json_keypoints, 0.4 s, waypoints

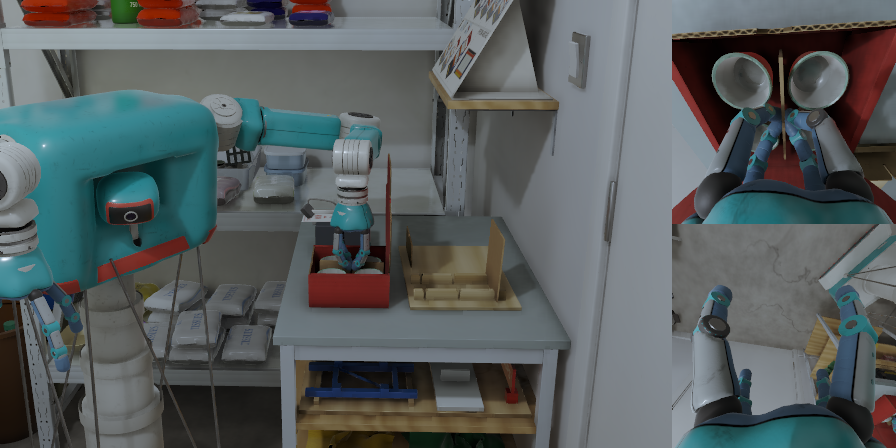R 408 -436 173, 0 0 -100, 0 100 0, 126, tips 0 -73 123, 72 0 123, 0 72 123, -72 0 123. L 406 271 58, 1 -2 -100, -97 24 -2, 2, tips 0 7 122, 9 0 122, 0 -9 123, -8 0 123. Base. Camera 1211 -907 608, -55 77 -31, 81 58 0
{"right": {"points": [408.1, -436.5, 293.4, 407.8, -509.5, 173.4, 407.8, -363.4, 173.4], "thumb": [0.0, -72.6, 123.2], "index": [72.4, 0.0, 123.3], "middle": [0.0, 72.4, 123.3], "ring": [-72.4, 0.0, 123.3]}, "left": {"points": [404.5, 272.9, 178.1, 395.3, 273.8, 57.9, 417.0, 268.4, 58.3], "thumb": [0.0, 7.2, 122.4], "index": [9.4, 0.0, 122.0], "middle": [0.0, -8.5, 122.6], "ring": [-7.5, 0.0, 122.6]}, "base": [0.0, 0.0, 0.000]}

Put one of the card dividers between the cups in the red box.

{"right": {"points": [407.8, -436.4, 293.5, 407.7, -509.4, 173.5, 407.7, -363.3, 173.5]}, "left": {"points": [404.4, 272.6, 177.4, 391.6, 274.3, 57.1, 420.8, 267.0, 57.7], "thumb": [0.0, 11.9, 122.9], "index": [13.7, 0.0, 122.5], "middle": [0.0, -12.9, 123.0], "ring": [-11.9, 0.0, 123.1]}}
